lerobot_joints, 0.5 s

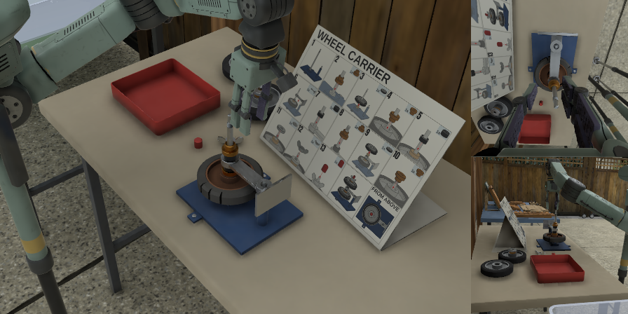R joints 32 114 77 74 68 114 -5, 388 -502 242, 3 10 -99, -95 31 0, 42. Torso joints 567. Base. Camera -391 -926 915, 65 38 -66, 51 -86 0
{"j1.pos": 32.2, "j2.pos": 114.5, "j3.pos": 76.8, "j4.pos": 74.4, "j5.pos": 68.3, "j6.pos": 114.1, "j7.pos": -5.1, "grip.pos": 35, "t1.pos": 567.1, "forward.pos": 0.0, "left.pos": 0.0, "turn_left.pos": 0.0}

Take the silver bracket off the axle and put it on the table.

{"j1.pos": 31.8, "j2.pos": 107.9, "j3.pos": 81.0, "j4.pos": 83.4, "j5.pos": 72.0, "j6.pos": 106.3, "j7.pos": -7.8, "grip.pos": 35, "t1.pos": 567.1, "forward.pos": -0.1, "left.pos": 0.1, "turn_left.pos": 0.0}
